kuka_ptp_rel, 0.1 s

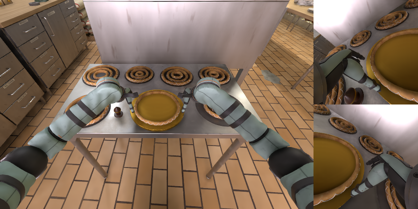R joints 60 34 -33 86 57 -85 80, 659 -123 50, 4 26 -97, 99 -12 1, 58, tips 12 -9 104, 13 85 105, 6 37 59. L joints 60 33 -34 86 57 -85 81, 660 115 50, 4 -26 -96, -99 -12 -1, 59, tips 13 9 104, 13 -88 104, 5 -37 62. Torso joints 163. Base. Head 0 33. Camera 205 0 516, 69 0 -72, 0 -100 0

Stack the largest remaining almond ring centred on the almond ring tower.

R: PTP_REL {A1 0.98, A2 0.40, A3 0.59, A4 0.78, A5 1.64, A6 -2.11, A7 0.82}
R: GRIP(59.6)
L: PTP_REL {A1 0.99, A2 0.31, A3 0.61, A4 0.69, A5 1.57, A6 -2.09, A7 0.77}
L: GRIP(60.7)
